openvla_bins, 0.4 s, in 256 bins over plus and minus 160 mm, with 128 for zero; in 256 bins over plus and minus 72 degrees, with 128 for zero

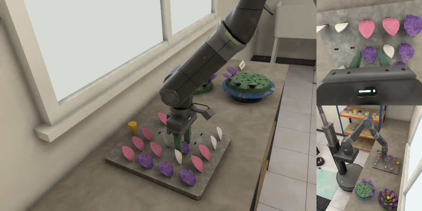R 80 126 771, 9 86 50, -52 47 -71, 48. Base. Camera 547, -8 -86 -50

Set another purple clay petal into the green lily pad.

128 129 128 128 128 128 85 128 128 128
